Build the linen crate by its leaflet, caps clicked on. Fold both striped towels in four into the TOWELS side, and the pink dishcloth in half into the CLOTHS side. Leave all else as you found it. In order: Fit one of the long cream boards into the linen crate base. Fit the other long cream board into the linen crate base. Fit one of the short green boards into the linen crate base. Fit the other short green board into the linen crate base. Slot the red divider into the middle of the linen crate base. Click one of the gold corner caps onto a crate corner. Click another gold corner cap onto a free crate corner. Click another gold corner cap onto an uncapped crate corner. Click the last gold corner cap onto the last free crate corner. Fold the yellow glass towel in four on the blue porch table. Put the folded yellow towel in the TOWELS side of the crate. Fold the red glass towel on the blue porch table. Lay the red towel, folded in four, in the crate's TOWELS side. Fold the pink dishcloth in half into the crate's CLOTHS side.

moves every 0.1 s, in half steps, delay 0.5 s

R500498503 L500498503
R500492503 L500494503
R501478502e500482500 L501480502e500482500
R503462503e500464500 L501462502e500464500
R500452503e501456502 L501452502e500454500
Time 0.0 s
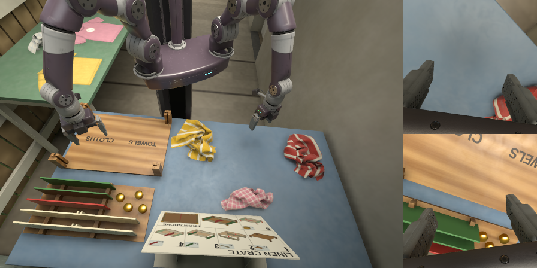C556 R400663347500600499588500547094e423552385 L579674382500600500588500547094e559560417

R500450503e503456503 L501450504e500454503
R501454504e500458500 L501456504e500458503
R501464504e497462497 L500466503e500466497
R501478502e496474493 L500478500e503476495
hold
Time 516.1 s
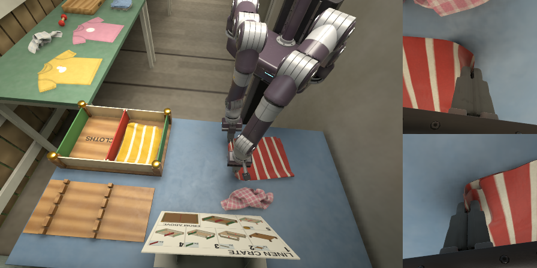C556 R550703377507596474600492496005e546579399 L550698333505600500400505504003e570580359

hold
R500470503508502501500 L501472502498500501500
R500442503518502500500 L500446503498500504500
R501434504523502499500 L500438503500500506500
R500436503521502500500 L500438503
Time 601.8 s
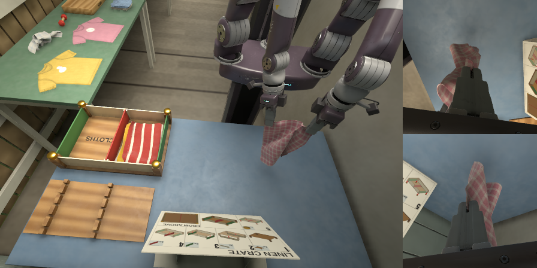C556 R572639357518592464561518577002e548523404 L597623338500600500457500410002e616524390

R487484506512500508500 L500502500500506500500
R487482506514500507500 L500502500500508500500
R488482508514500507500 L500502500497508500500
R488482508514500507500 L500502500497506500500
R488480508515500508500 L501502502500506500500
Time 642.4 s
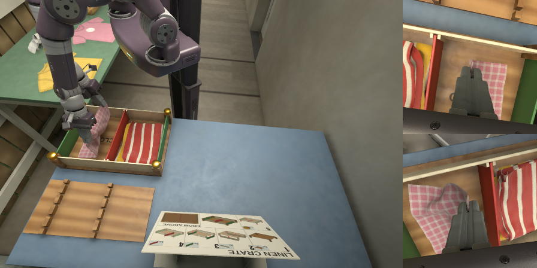C556 R395672397526597500597474495002e388552420 L392674348498595469400500505002e418556381

R517516501e508514488 L515516502
R511510504e503510495
R503502503e499504498 L504500502
hold
hold
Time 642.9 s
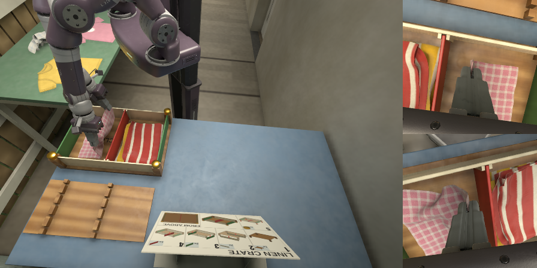C556 R399678397526597500597474495002e390557418 L397680348498595469400500505002e420562381

hold
hold
hold
hold
L498498501
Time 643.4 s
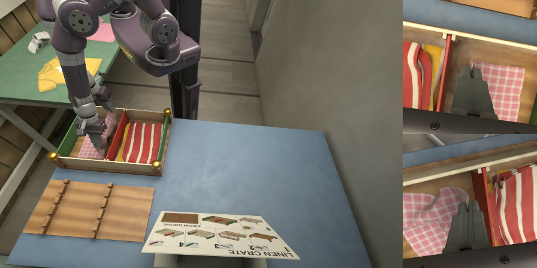C556 R401679397526597500597474495002e391558417 L398682348498595469400500505002e421563381

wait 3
R487482503 L487480503
R473464502500500503500 L473464502
R467458505 L469458504502500499500
R467458505500500503500 L467458505
R467460505501500504500 L469460504
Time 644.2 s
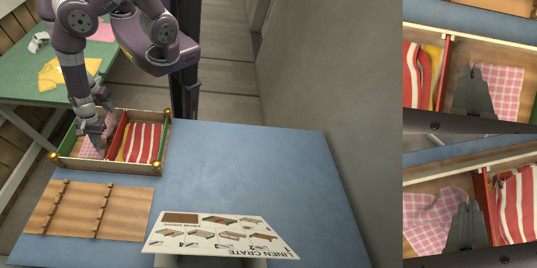C556 R401679397526597500597474495002e391558417 L398682348498595469400500505002e421563381

R469460504501500504500 L467460502
R469460504501500504500 L470460502
R469458504501500504500 L470458502
R469460504501500504500 L467460502503502500500
R469460504 L467460502
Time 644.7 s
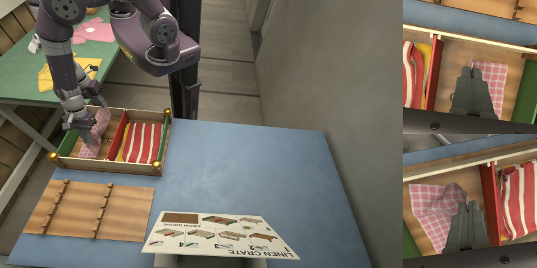C556 R392669397523597499597477495002e387549421 L389671348498595470400500504002e415553381

R469466504501500504500 L469464501500500500500
R470472505500500506500 L470470502
R473474505500500506500 L470472502
R470474505501500504500 L471472504
R470474505501500504500 L473474502
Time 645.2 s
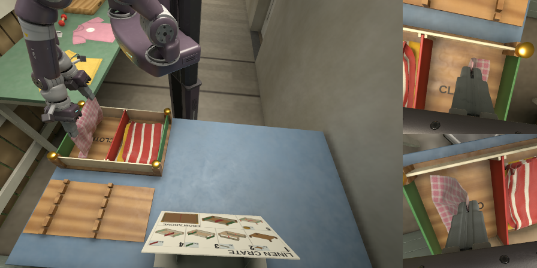C556 R383658397520598500598480495002e384540426 L380660348498596471400500505002e412545382

R471474504501500504500 L472474501
R471474504501500504500 L469472501
R471476504501500504500 L470474502
R473484505 L473482502
R476492505 L477492501
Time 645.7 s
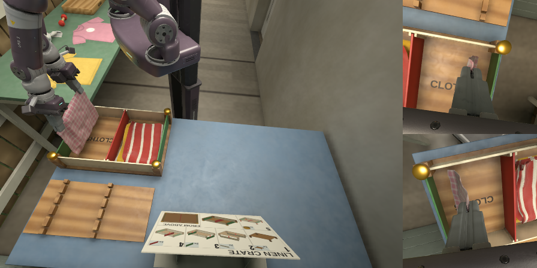C556 R374651398515599499599485495002e382535431 L372653349499596471400500505002e410542384

R477496504 L477496501
R479496503 L477496501
L489498502
hold
R503498503
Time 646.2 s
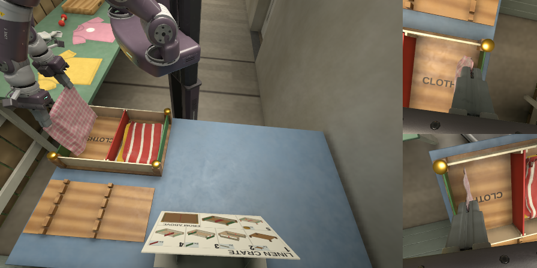C556 R366646399513599500599487495002e379533434 L364648349499596471400500505002e408542385

hold
hold
L500498500
hold
hold
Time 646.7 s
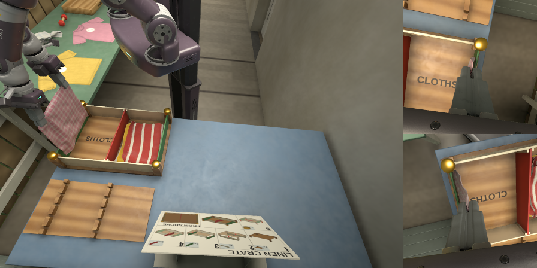C556 R363645399513599500599487495002e378533434 L361647349499596471400500505002e407543385

hold
hold
hold
hold
hold
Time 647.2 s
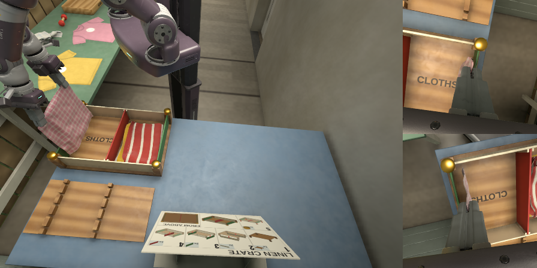C556 R363645399513599500599487495002e378533434 L361647349499596471400500505002e407543385

hold
hold
hold
hold
hold
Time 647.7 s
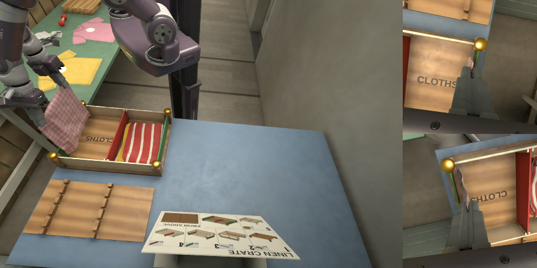C556 R363645399513599500599487495002e378533434 L361647349499596471400500505002e407543385

hold
hold
hold
hold
hold
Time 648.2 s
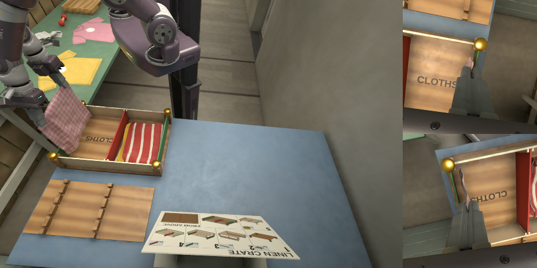C556 R363645399513599500599487495002e378533434 L361647349499596471400500505002e407543385

hold
hold
hold
hold
hold
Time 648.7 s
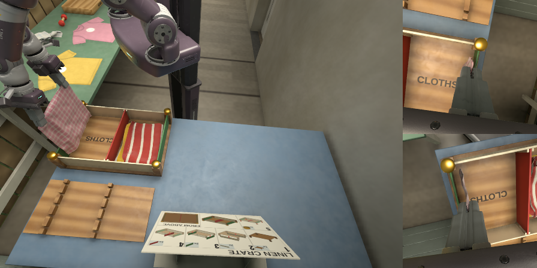C556 R363645399513599500599487495002e378533434 L361647349499596471400500505002e407543385

hold
hold
R503506500 L503506500
R504514499 L506514500
R506518500 L506516500
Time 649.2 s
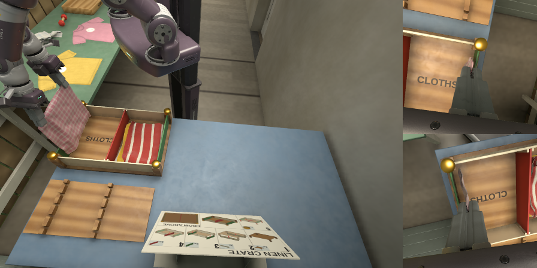C556 R363645399513599500599487495002e378533434 L361647349499596471400500505002e407543385

R506516500 L506516500
R513512499 L511512501
R520508501 L520508501
R524506503 L524506500
R525504502 L524504500
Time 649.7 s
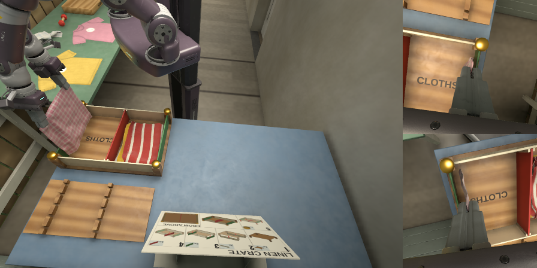C556 R364648398513599500599487495002e377535433 L361650349499596471400500505002e406545385

R524506500 L524506500
R527508500 L527508500
R527508500 L528508499
R527508500 L530508501
R528508502 L527508500
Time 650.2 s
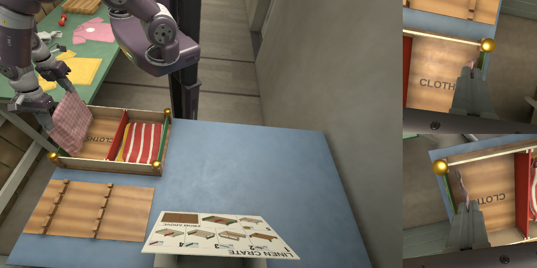C556 R368651398512599500599488495002e379536431 L366653349498596471400500505002e407544384

R528508502 L527508500
R527512500 L527512500
R524516500 L525516502
R523518501 L523518501
R523520501 L523518501
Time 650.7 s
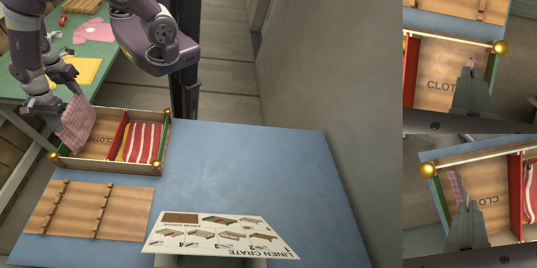C556 R376654398512599500599488495002e383537429 L373656348498596471400500505002e410544383

R523520501 L524518500
R524518500 L524518500
R525520502 L524520500
R525522502 L524520500
R525522502 L525522502
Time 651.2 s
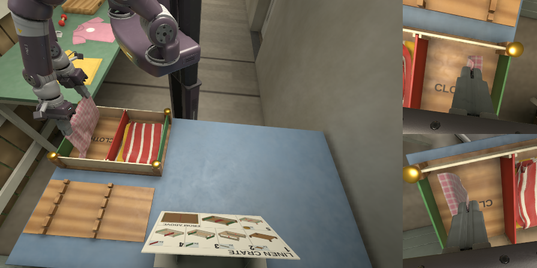C556 R382659397513599500599488495002e386540426 L379661348498596471400500505002e411545382

R524522500 L525522502
R524522503 L524522500
R524522503 L525522502
R521522500 L523522501
R520522501 L520522501
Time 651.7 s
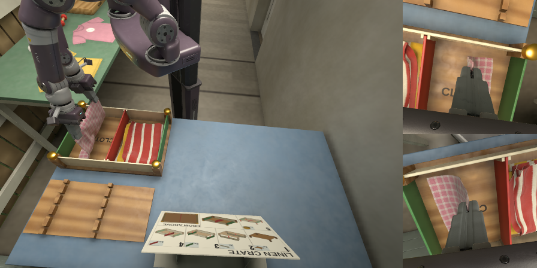C556 R389665397512599500599488495002e389544422 L386667348499596471400500505002e413549380

R518522503 L517520501
R517520501 L517520501
R517520501 L517520501
R518520503 L518520503
R518520503 L520520501
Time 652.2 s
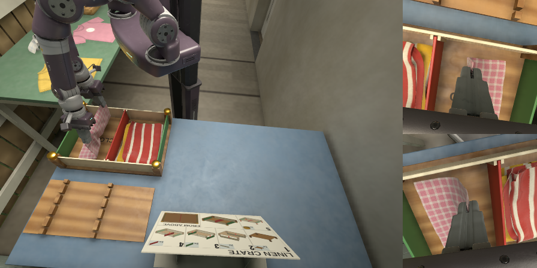C556 R395672397512599501599488495002e393550419 L392674347498596471400500505002e416555379

R518520503 L517518501
L510510502
R503502503
R500498503
hold
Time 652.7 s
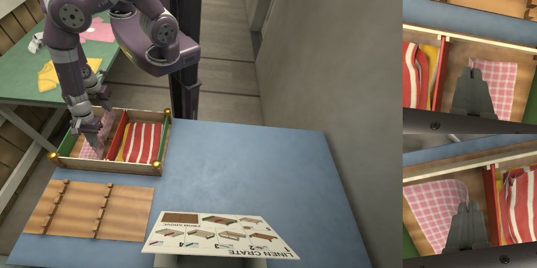C556 R399678396512599500599488495002e396555416 L397680347498596471400500505002e419560379

hold
hold
R491504502 L494502502
R483508505499500498500 L486506502
R480508504 L483508502500500497500
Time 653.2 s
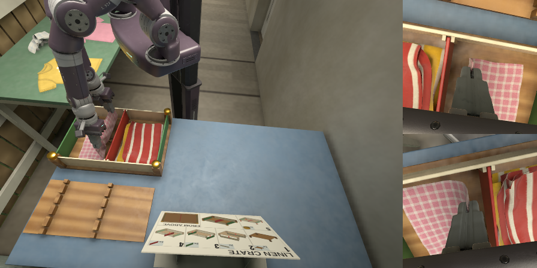C556 R401680396512599500599488495002e397556416 L398682347498596470400500505002e420562379

R479508503 L481506503
R480510504 L484506503
R480510504499500498500 L484508503
R479512503 L481510503499502498500
R477516504 L481514503
R474516504502500499500 L481514503
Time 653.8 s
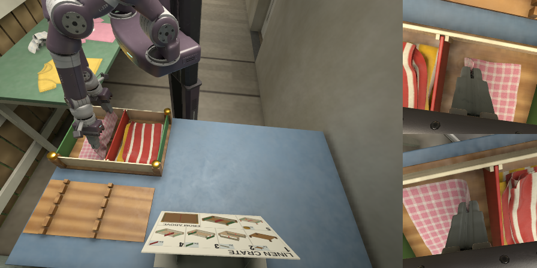C556 R397681396513599500599487495002e393559416 L395683347500596471400501505002e416564378

R476516505 L480514504500500500500
R477516504 L479514503
R476516503 L480514502
R477516504499500498500 L482514500499500498500
R477516504 L480514502
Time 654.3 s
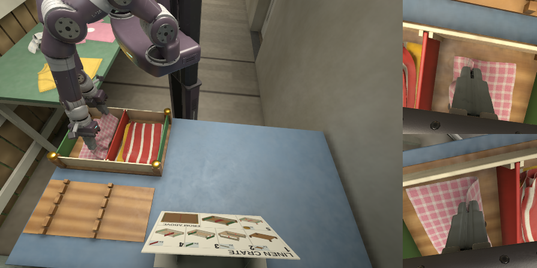C556 R391686397514599500599486495002e387563417 L390687347501596471400502505002e412568378

R480516504 L483514505
R483514502 L487512503500500500500
R484514503 L489512502
R484514503 L487512501
R486516505 L487512501
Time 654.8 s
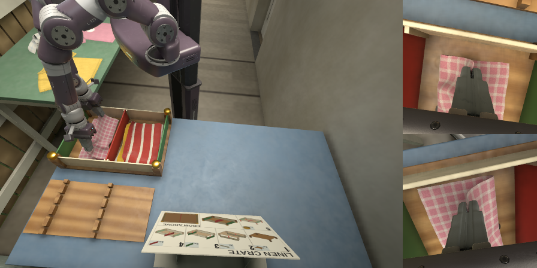C556 R384691397516599500599484496002e382569417 L384691347502596470400503505002e407573379

R484514503500502497500 L489512502
R484514503 L487512503499500498500
R484514503500500500500 L486512502
R486514505 L489512502
R484514503 L489512502
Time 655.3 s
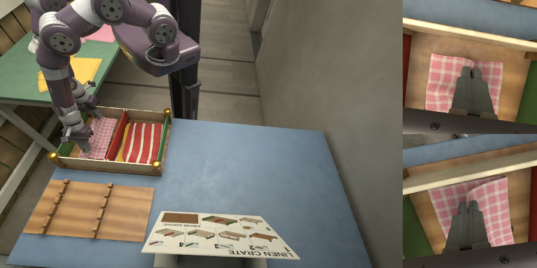C556 R378695397516599500599484496002e378574418 L380696348502596471400504505002e404578379

R486514505 L487512501500502500500
R486512502 L489510502
R493508504500500500500 L493506501
hold
hold
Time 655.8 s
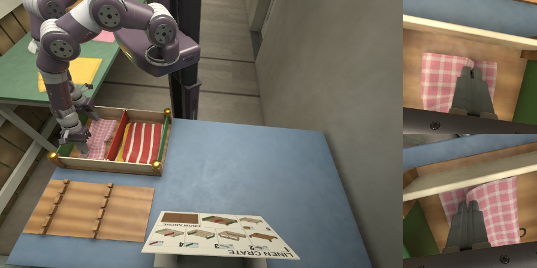C556 R374700397517599500598483495002e374579419 L376700348503595470400505504002e401583379

R501498502
hold
L501498502
hold
R500502503 L498502501
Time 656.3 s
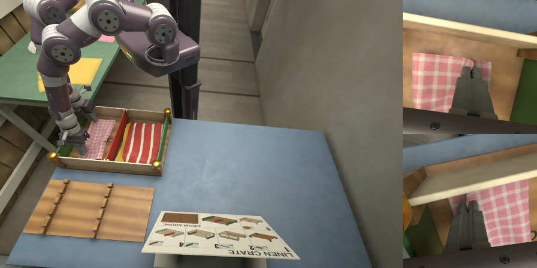C556 R371702398517599500598483495002e373581420 L374702348503596471400505505002e401585379

R497506503 L498506501
R497510503 L498508501
R497510503 L497506503
R497508503 L496506501
R497508503 L498506501
L498504501
